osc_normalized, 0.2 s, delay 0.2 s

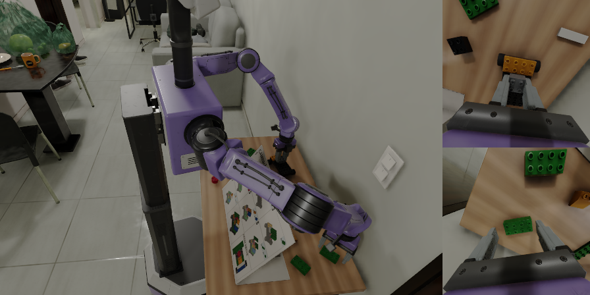R 468 -464 46, 0 0 -100, -52 86 0, 80. L 511 20 59, 0 0 -100, 100 1 0, 30. Base. Camera -88 -759 934, 25 71 -66, 95 -31 3

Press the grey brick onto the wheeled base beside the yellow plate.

[0.000, 0.000, 0.000, 0.000, 0.000, 0.000, -0.69, 0.000, 0.004, -0.031, 0.000, 0.000, 0.000, 0.61, 0.000, 0.000, 0.000]
